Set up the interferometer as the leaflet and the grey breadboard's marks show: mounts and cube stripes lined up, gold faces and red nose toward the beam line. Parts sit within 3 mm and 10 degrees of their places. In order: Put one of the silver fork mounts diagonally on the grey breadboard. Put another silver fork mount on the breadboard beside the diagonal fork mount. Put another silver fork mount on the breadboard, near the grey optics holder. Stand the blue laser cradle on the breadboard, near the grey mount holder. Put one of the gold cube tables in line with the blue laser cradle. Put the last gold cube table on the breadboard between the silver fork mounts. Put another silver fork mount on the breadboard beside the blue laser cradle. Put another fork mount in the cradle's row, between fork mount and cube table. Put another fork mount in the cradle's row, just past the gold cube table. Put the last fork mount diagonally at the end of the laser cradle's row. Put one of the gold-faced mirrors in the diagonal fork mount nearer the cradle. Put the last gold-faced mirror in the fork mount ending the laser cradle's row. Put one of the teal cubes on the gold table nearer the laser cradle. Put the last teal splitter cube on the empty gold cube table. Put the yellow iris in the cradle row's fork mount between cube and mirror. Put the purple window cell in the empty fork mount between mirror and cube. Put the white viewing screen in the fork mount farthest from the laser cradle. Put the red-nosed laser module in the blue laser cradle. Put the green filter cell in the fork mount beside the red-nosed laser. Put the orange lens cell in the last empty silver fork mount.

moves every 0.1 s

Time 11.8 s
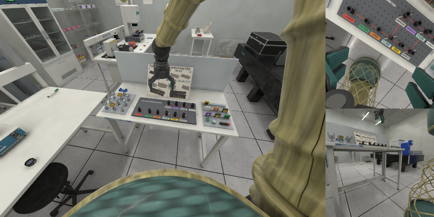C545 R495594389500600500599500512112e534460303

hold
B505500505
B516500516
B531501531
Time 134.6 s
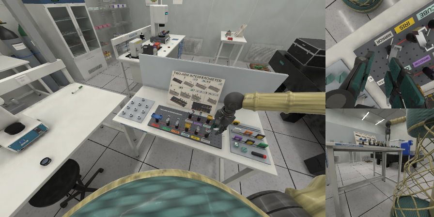C545 R582640347500600500464500593032e670535281

B501500435
B501500432
B500500431
B500500435
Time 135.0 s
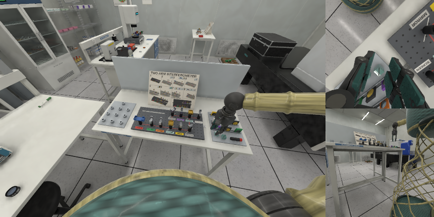C545 R582640347500600500464500593032e672536276

R500499498 B501500445
R499500500 B501500458
B501500473
R498500501 B501500489
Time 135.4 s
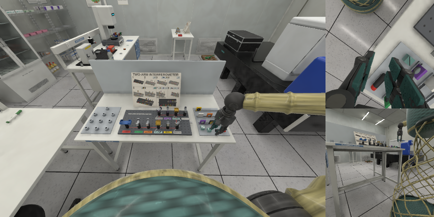C545 R582640347500600500464500593032e671536280

R497499501
hold
hold
hold
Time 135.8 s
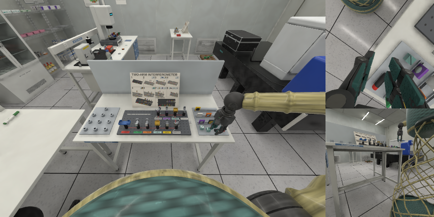C545 R581640347500600500464500593032e670535281

R500495500500501500508 B500500500
R500489502
R501484507500503500500
R503484515500506500500
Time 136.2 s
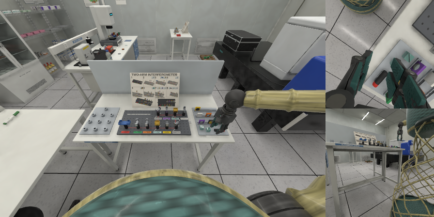C545 R582636349500600500466500594040e670534280

R506493527500508500500e493490511
R509504536500509500500e489491521
R512510544500510500500e486490527
R512513547500511500500e484490531
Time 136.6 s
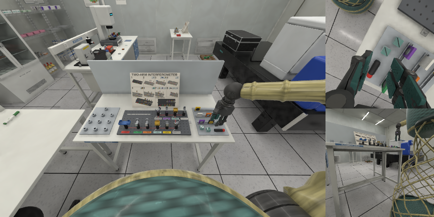C545 R585636363500600500479500598040e665529288

R511515545500511500500e484494531
R510518539501511500500e485497528
R507524528501509500500e488502524
R504528516501506500500e492506520
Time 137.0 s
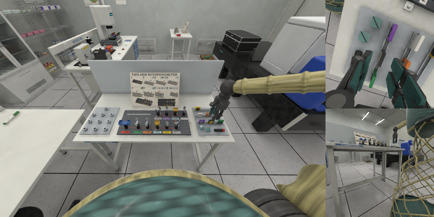C545 R590644380500600499494501600040e658527301

R502523506501503500500
R500514501
R499507499
hold
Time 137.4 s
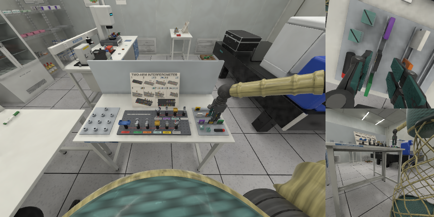C545 R590652382500600500497500600040e657529306

hold
hold
R500502497500501500500
R500506496500502500500
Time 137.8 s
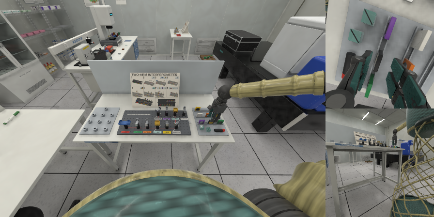C545 R590653381500600500498500600040e657529305

R500512497500502500500
R500517498
R500515499501501500500
R499510500e500505503
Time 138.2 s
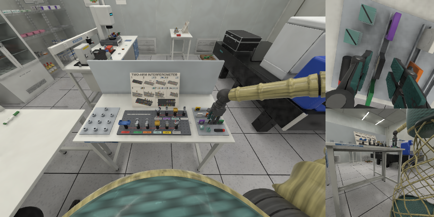C545 R590659380500600500500500600040e656530307

R499504499500500500500e500504502
Re500502501
hold
R499499500500500500460
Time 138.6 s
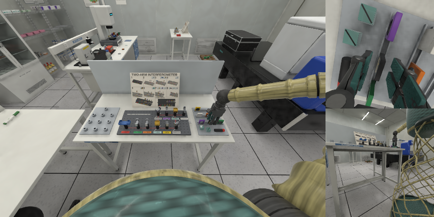C545 R590660380500600500500500600040e656531308

hold
hold
hold
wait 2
R500499500
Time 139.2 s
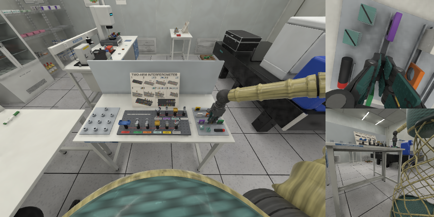C545 R590660381500600500500500600008e656531308

R500494500
R499486500
R499473499500499500500e505493487
R498462499500497500500e506491483
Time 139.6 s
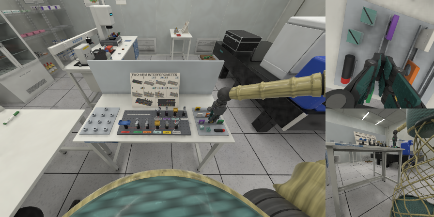C545 R590656380500600500499500600008e657530305

R494455501500495499500e503487485
R487455503500492499500
R473465506499490499500
R459477508499490500500e476479523
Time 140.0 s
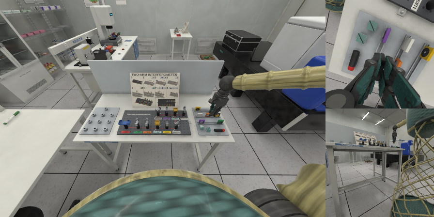C545 R584636382500600501488499599008e655522302

R450487510500490500500e470481532
R447491511500489500500e466483535
R445493511500489501500e463485536
R444494511500489501500e463488534
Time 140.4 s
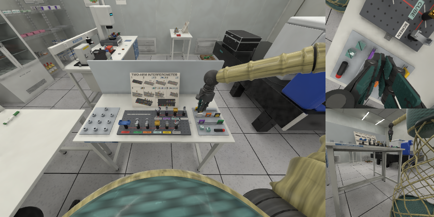C545 R562631386501600500473500596008e641514317

R444493512500489501500e462490533
R444493512501489501500e461492532
R445493512501489501500e460493530
R445493512500489501500e460495528
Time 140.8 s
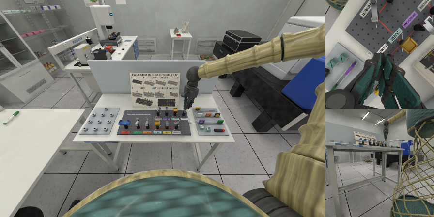C545 R538629391501600500457500590008e623510331

R444493511500489501500e459497527
R444493512501490500500e459498526
R445493512501490500500
R445494512500489501500
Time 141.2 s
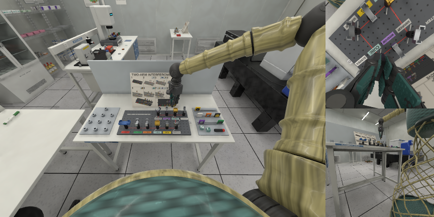C545 R514626396501600500443501582008e604509342

R446493512500489501500e460503520
R448495511501490501500e461506519
R458503509501492501500
R469512507500493501500
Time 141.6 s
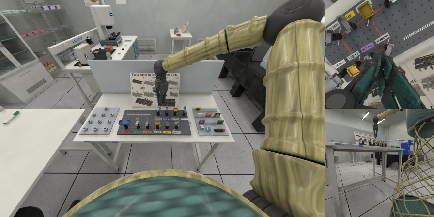C545 R493624401500600500432500573008e587510351

R482518504
R493520502501499500500
R499518501
R500513499
